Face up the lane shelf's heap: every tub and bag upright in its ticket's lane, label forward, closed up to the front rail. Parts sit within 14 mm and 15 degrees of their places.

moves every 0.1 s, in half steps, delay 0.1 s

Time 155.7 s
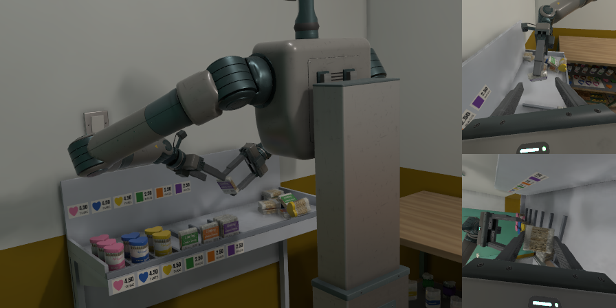C510 R487616727429550450541587529075e615556741 L478603717559559555574487434086e401550607

L508462515458504539500
R501498498 L508478514469502528500
L514502512482502516500
L522528514492502507492
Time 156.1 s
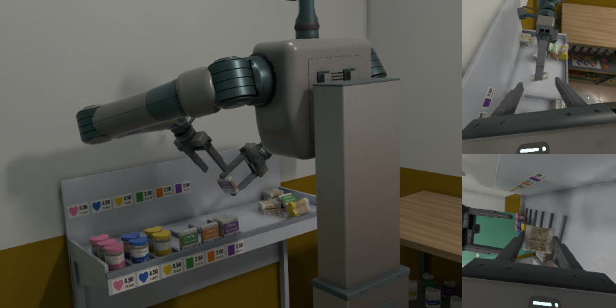C510 R488616727429550450541587529075e615556741 L480598721546580539576488436086e404537623

L527546517
L530552521
L530550521
L524544518
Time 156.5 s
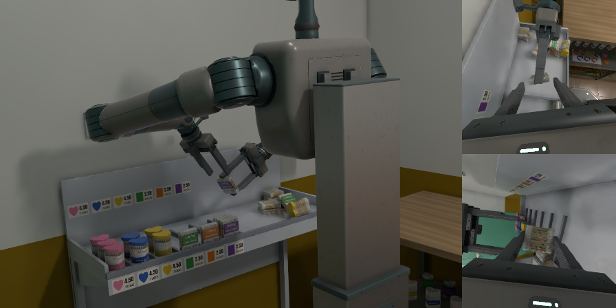C510 R487616727429550450541587529075e615556741 L484605724545582536575488435078e408541629

L522536514
L515526510
hold
L504506500500500500486
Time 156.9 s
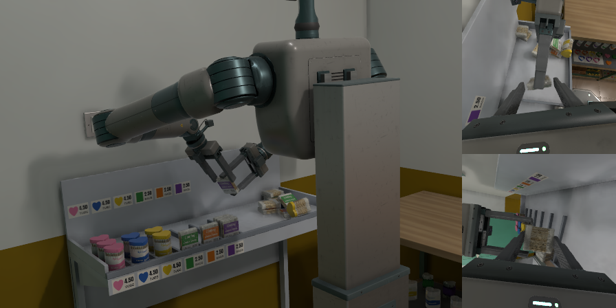C510 R488616727429550450541587529075e615556741 L487611727545582536575488435078e411545631

hold
hold
hold
R500498496500500500516
